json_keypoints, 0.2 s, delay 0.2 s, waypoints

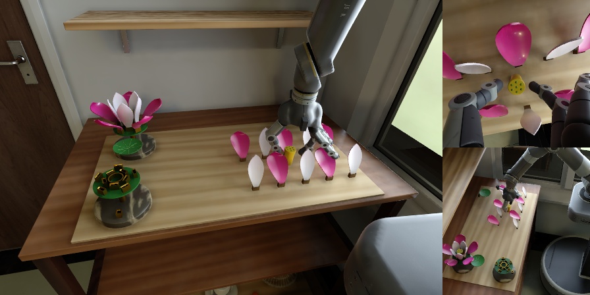R 570 61 65, 13 -4 -99, -18 -98 1, 53, tips 0 -40 176, 30 122 159, 0 36 178, -30 122 159. Camera -1 347 488, 81 -10 -57, -11 -99 2
{"arm": {"points": [555.2, 65.9, 183.5, 576.6, 97.2, 64.0, 563.8, 25.7, 65.1], "thumb": [0.0, -39.5, 175.7], "index": [30.3, 122.2, 159.3], "middle": [0.0, 36.4, 177.8], "ring": [-30.3, 122.2, 159.3]}}

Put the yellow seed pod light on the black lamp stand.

{"arm": {"points": [553.9, 66.9, 184.7, 575.0, 92.9, 65.3, 564.3, 30.9, 66.5], "thumb": [0.0, -34.5, 175.7], "index": [30.3, 125.2, 157.3], "middle": [0.0, 31.4, 177.8], "ring": [-30.3, 125.2, 157.3]}}
